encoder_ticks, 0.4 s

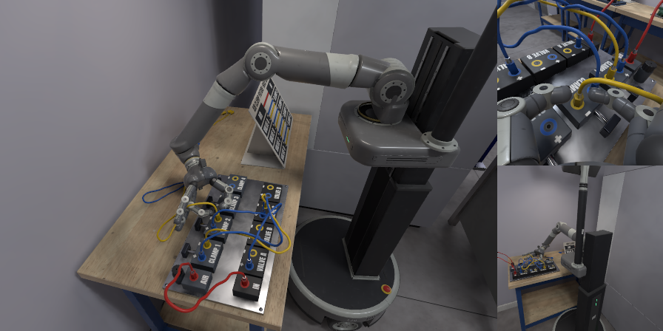R joints 4 76 13 67 -105 -102 156, 578 257 83, -50 79 -36, 83 55 5, 22, tips 0 -24 158, 30 125 157, 0 21 160, -30 123 159. Torso joints 867. Base. Camera 430 793 747, 6 -76 -65, -100 -6 -2
2097,2907,2197,2811,851,889,3822,22,0,-24,158,30,125,157,0,21,160,-30,123,159,867,0,0,2048

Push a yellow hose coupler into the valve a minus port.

2108,2908,2197,2798,852,867,3837,22,0,-23,158,30,125,156,0,21,160,-30,124,157,867,0,0,2048
